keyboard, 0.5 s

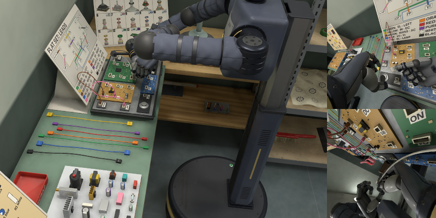R -35 988 1386, 19 -47 -86, 21 87 -44, 0, tips 15 37 125, 16 55 126, 7 44 63, -10 42 57, -22 41 51. L -17 965 1339, -1 100 9, 86 -3 51, 17, tips 17 -24 107, 17 -69 108, 6 -44 74, -10 -41 65, -22 -39 60. Base. Camera 1899, 5 65 76, 100 -7 0

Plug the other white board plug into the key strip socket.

R> a23 r19 w77 i17 q7 j27 little 0 1 -1 L> a28 r16 w31 i6 e4 l1
